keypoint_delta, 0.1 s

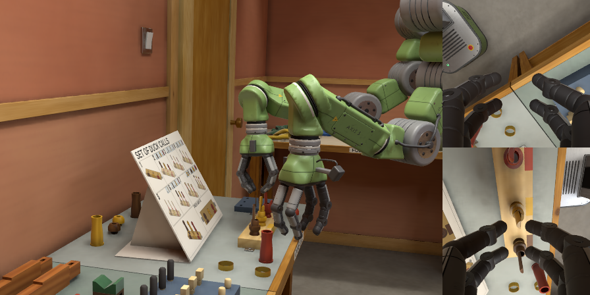R 112 345 1502, 6 99 -9, 95 -8 -30, 21, tips 19 -18 147, 18 19 147, -18 19 146, -18 -18 146. L 164 318 1043, 0 100 0, -77 0 -64, 36, tips 18 26 146, 18 -26 147, -18 -26 147, -18 26 147. Base. Camera 1301, 0 15 99, 100 -3 0

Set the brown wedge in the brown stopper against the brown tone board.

R506490539500501511494501497t500500500i500500500m500500500r500500500 L500500500503500504496500498t500500500i500500500m500500500r500500500 B500500500
